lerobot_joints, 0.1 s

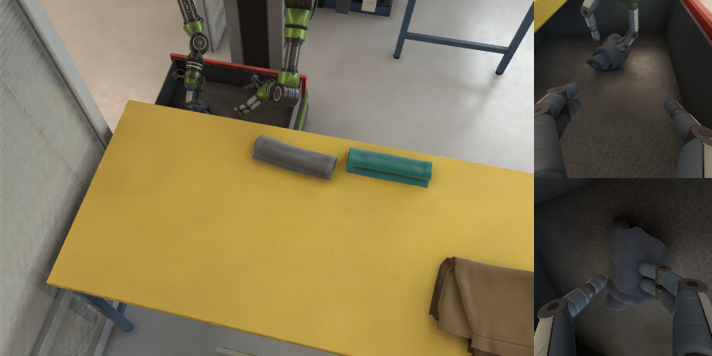R joints -35 -24 79 -91 -32 -69, 351 -141 705, 37 -1 -93, -93 3 -37, 44, tips 0 -31 145, 12 29 147, -12 30 146. L joints 2 -5 61 38 -102 -34, 301 47 733, 9 -82 -57, -99 -1 -14, 109, tips 0 64 146, 12 -63 146, -12 -63 146. Torso joints 725. Base. Camera 1441 471 2328, -45 -14 -88, -23 97 -3
{"right_j1.pos": -34.7, "right_j2.pos": -23.5, "right_j3.pos": 79.5, "right_j4.pos": -91.1, "right_j5.pos": -31.6, "right_j6.pos": -69.2, "right_grip.pos": 35, "right_thumb_x.pos": 0.0, "right_thumb_y.pos": -30.9, "right_thumb_z.pos": 145.4, "right_index_x.pos": 11.5, "right_index_y.pos": 29.2, "right_index_z.pos": 146.6, "right_middle_x.pos": -11.5, "right_middle_y.pos": 30.2, "right_middle_z.pos": 146.5, "left_j1.pos": 1.9, "left_j2.pos": -4.7, "left_j3.pos": 61.2, "left_j4.pos": 38.5, "left_j5.pos": -101.7, "left_j6.pos": -34.4, "left_grip.pos": 87, "left_thumb_x.pos": 0.0, "left_thumb_y.pos": 63.6, "left_thumb_z.pos": 146.0, "left_index_x.pos": 11.5, "left_index_y.pos": -63.0, "left_index_z.pos": 146.4, "left_middle_x.pos": -11.5, "left_middle_y.pos": -62.9, "left_middle_z.pos": 146.4, "t1.pos": 725.4, "forward.pos": 0.0, "left.pos": 0.0, "turn_left.pos": 0.0}

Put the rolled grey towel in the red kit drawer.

{"right_j1.pos": -35.3, "right_j2.pos": -24.7, "right_j3.pos": 82.4, "right_j4.pos": -87.9, "right_j5.pos": -32.5, "right_j6.pos": -72.7, "right_grip.pos": 35, "right_thumb_x.pos": 0.0, "right_thumb_y.pos": -30.9, "right_thumb_z.pos": 145.7, "right_index_x.pos": 11.5, "right_index_y.pos": 30.2, "right_index_z.pos": 146.4, "right_middle_x.pos": -11.5, "right_middle_y.pos": 30.0, "right_middle_z.pos": 146.8, "left_j1.pos": 1.9, "left_j2.pos": -4.7, "left_j3.pos": 61.2, "left_j4.pos": 38.5, "left_j5.pos": -101.6, "left_j6.pos": -34.4, "left_grip.pos": 87, "left_thumb_x.pos": 0.0, "left_thumb_y.pos": 63.9, "left_thumb_z.pos": 145.9, "left_index_x.pos": 11.5, "left_index_y.pos": -63.5, "left_index_z.pos": 147.0, "left_middle_x.pos": -11.5, "left_middle_y.pos": -63.4, "left_middle_z.pos": 147.0, "t1.pos": 725.4, "forward.pos": 0.0, "left.pos": 0.0, "turn_left.pos": 0.0}
